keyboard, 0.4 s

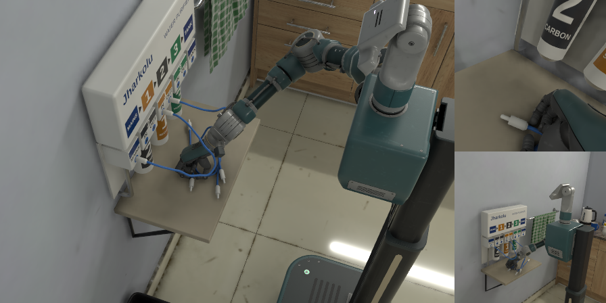R -96 1441 986, -3 95 -31, -99 0 10, 7, tips 18 31 105, 18 62 106, 6 43 74, -10 40 66, -21 40 59. Camera 1436, 1 80 60, 100 -1 0

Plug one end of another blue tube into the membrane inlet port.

> s1 l1 x7 thumb 4 24 -16 index 4 -21 -14 middle 0 0 -2 ring 0 -1 -3 little 0 0 -1
